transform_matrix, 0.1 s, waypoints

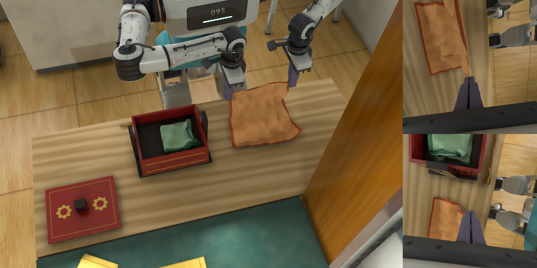R 336 -16 125, 0 0 -100, -100 4 0, 2. L 346 214 129, 1 8 -100, -100 3 -1, 1. Base. Camera 1152 -358 1227, -53 16 -84, 28 96 1
right matrix: -0.036 -0.999 -0.001 0.336 -0.999 0.036 -0.001 -0.016 0.001 0.001 -1.000 0.125; gripper: 0.002
left matrix: -0.034 -0.999 0.012 0.346 -0.996 0.035 0.084 0.214 -0.084 -0.009 -0.996 0.129; gripper: 0.001
base: 0.000 0.000 0.000

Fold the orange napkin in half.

right matrix: -0.036 -0.999 -0.007 0.331 -0.999 0.036 -0.002 -0.016 0.002 0.007 -1.000 0.123; gripper: 0.000
left matrix: -0.034 -0.999 0.005 0.341 -0.996 0.034 0.084 0.214 -0.084 -0.002 -0.996 0.127; gripper: 0.000
